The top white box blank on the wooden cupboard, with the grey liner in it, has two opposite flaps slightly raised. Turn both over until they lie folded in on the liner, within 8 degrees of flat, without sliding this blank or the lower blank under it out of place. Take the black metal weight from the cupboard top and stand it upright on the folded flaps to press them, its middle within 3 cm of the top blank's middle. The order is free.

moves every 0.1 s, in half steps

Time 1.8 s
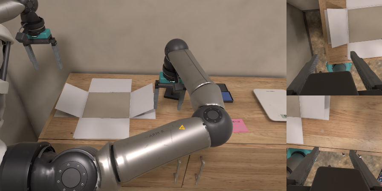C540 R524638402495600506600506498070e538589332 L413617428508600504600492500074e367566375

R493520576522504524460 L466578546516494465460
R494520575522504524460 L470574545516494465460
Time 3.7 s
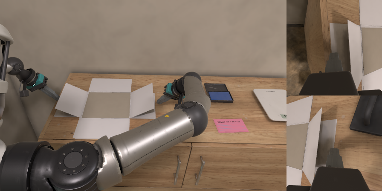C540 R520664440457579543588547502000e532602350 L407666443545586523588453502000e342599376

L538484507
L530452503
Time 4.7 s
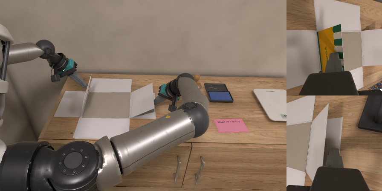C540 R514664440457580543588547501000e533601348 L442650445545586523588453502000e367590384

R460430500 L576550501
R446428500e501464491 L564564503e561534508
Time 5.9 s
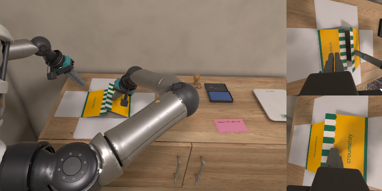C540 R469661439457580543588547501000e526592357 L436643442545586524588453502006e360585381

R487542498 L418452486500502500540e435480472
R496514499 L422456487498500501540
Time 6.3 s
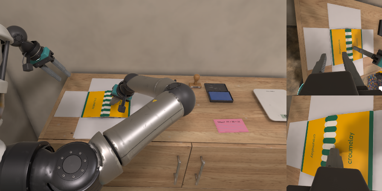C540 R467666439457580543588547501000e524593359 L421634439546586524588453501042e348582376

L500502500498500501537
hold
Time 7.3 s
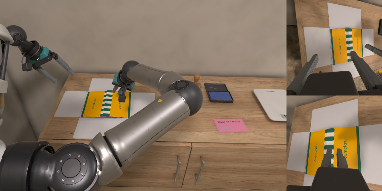C540 R475650441470580552592538495016e528588353 L421634439545586523588453502079e348582376

R595484522510512486500
R600494525509512489500
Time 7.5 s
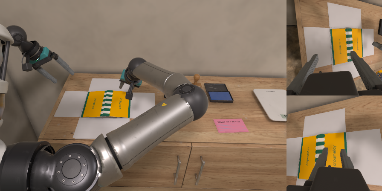C540 R485648443477579557594534492034e530589350 L421634439545586523588453502079e348582376

R601498522508512487500
R601498522508512487500
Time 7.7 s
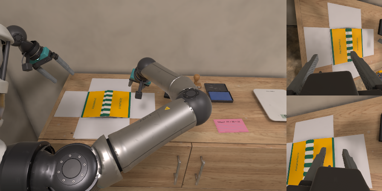C540 R496647446483578560595530489040e532590348 L421634439545586523588453502079e348582376

R601496522508512487500e510506484
R601496522508514487500e507502487
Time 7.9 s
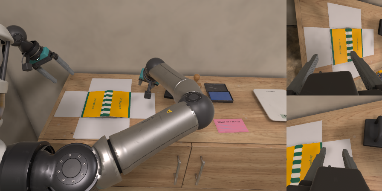C540 R508647448489577563596525485040e533591346 L421634439545586523588453502079e348582376

R600496523511514488500e505504494
R601496522511512488500e503504497
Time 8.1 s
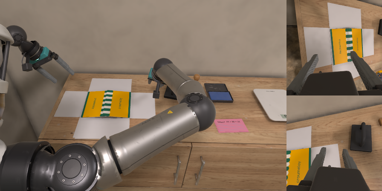C540 R519646451496575566596522481040e533592345 L421634439545586523588453502079e348582376

R601498522508512487500e500504500
R593506527507512487500
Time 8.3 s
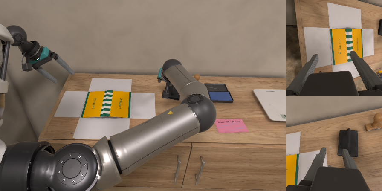C540 R530646453502572569596518478040e533592345 L421634439545586523588453502079e348582376

R579518532507510489500
R547514523
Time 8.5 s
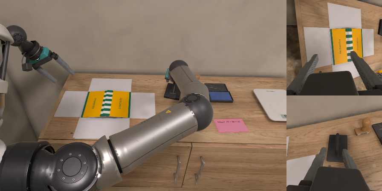C540 R539648456508571570596515474040e532594348 L421634439545586523588453502079e348582376

R515504508
hold
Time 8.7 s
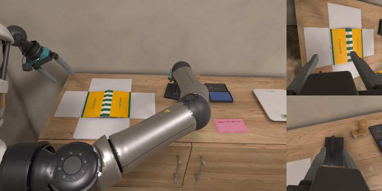C540 R541649457509570571596514474040e532594349 L421634439545586523588453502079e348582376

hold
R500528527
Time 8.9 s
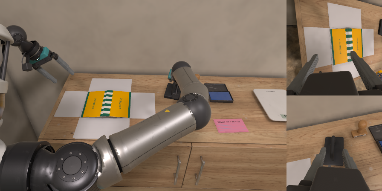C540 R541649457509570571596514474040e532594349 L421634439545586523588453502079e348582376

R500552554499502498500
R500556561
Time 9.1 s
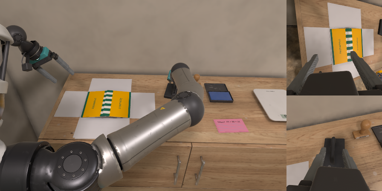C540 R541654463509570570595514474040e528597355 L421634439545586523588453502079e348582376

R502544547
R503526524
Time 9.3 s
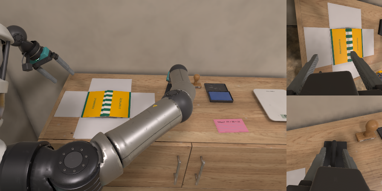C540 R541659468510570570595514473040e523602362 L421634439545586523588453502079e348582376

hold
hold
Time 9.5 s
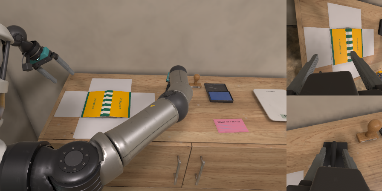C540 R542661469510570570595513473040e522603363 L421634439545586523588453502079e348582376

R500498500502500499460
hold
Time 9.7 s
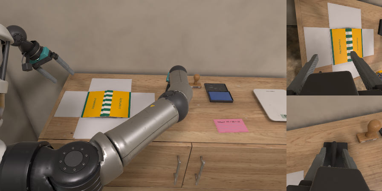C540 R541660469510570571595513473036e522603363 L421634439545586523588453502079e348582376

R500500500
hold
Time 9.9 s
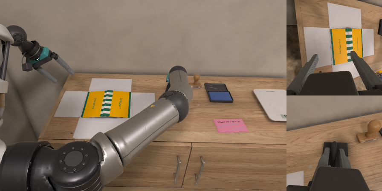C540 R541660469510570571595513473018e522603362 L421634439545586523588453502079e348582376

hold
hold
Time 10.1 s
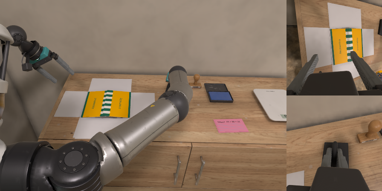C540 R541660470510570571596513474012e522603362 L421634439545586523588453502079e348582376

R502496499
R502466499
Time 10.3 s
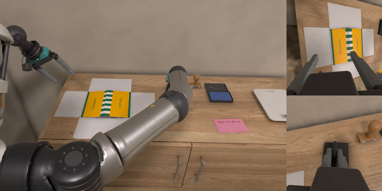C540 R541660470510570571596513474012e522603362 L421634439545586523588453502079e348582376

R502438499
R499438504
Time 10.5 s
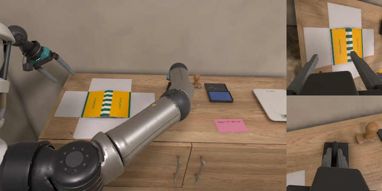C540 R542656469510571570595513473012e523600362 L421634439545586523588453502079e348582376

R496462501503500501500
hold
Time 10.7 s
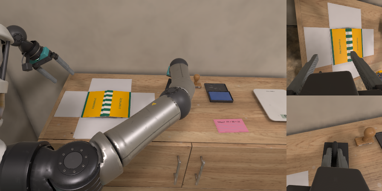C540 R541653469510571570595513473012e523599361 L421634439545586523588453502079e348582376

hold
R458466488502488499500e516474478
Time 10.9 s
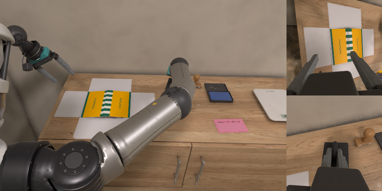C540 R541652469510570570595514473012e523599361 L421634439545586523588453502079e348582376

R419446477502474499500e528460462
R395450468503470501500e528466462
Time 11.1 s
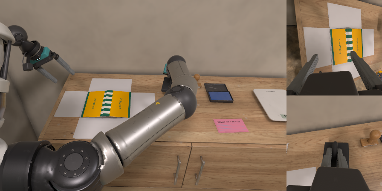C540 R533647467503570571597513482012e526595357 L421634439545586523588453502079e348582376

R394474464500470500500e521480468
R389488466501468502500e516488476
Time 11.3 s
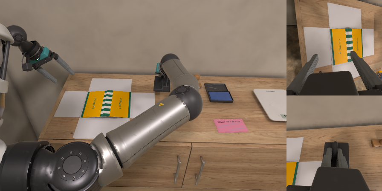C540 R522645463496570571599513493012e528592354 L421634439545586523588453502079e348582376

R389490466503468501500
R388492464502470499500
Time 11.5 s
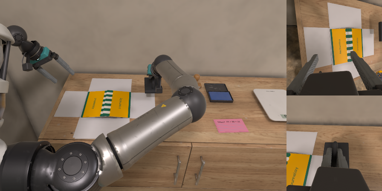C540 R510645460487570570599514505012e529592352 L421634439545586523588453502079e348582376

R388492464500470500500
R388492464501470502500
